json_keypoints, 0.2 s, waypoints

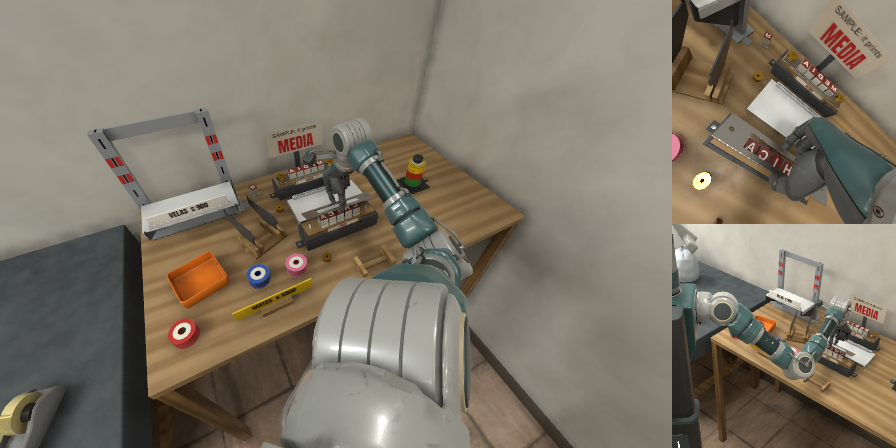R 257 -640 906, -23 24 -94, 68 -65 -34, 24, tips 15 21 124, 16 73 125, 6 45 63, -10 43 56, -22 42 51. Base. Head -72 47. Camera 76 -83 1446, 22 -65 -73, -95 -32 0
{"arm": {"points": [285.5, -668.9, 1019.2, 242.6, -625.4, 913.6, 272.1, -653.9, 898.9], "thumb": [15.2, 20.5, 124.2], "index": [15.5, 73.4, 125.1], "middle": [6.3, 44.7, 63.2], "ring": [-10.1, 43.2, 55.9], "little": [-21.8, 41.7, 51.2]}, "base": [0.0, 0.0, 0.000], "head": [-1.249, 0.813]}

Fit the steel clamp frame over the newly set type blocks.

{"arm": {"points": [286.0, -669.0, 1015.9, 247.9, -630.7, 907.9, 266.8, -649.0, 898.3], "thumb": [17.1, 45.0, 117.3], "index": [18.4, 48.5, 118.2], "middle": [6.3, 44.8, 63.1], "ring": [-10.2, 43.5, 55.6], "little": [-21.4, 41.7, 51.2]}, "head": [-1.247, 0.813]}
